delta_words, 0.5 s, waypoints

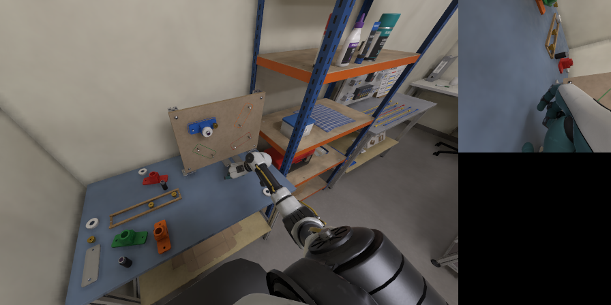R 27 681 550, -15 87 47, -95 0 -31, 35, tips 16 13 111, 16 81 112, 6 44 75, -10 40 66, -22 40 59. Base. Head -30 42. Camera 1544, 0 67 74, 100 0 0

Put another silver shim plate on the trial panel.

R right 0 open 1t500499500i500500501m500500500r500500500l500500500 B495402550
